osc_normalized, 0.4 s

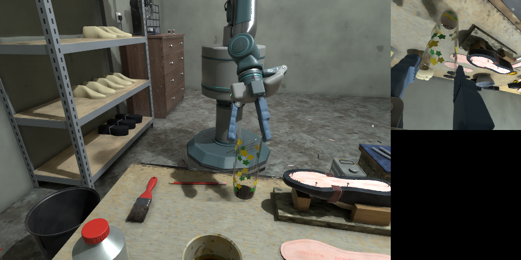R 644 -472 185, 60 -23 -77, 50 86 12, 72. Camera 976 -896 435, -76 50 -41, 55 83 -1

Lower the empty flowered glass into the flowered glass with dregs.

[-0.004, 0.001, -0.074, 0.000, 0.000, 0.000, -0.37]
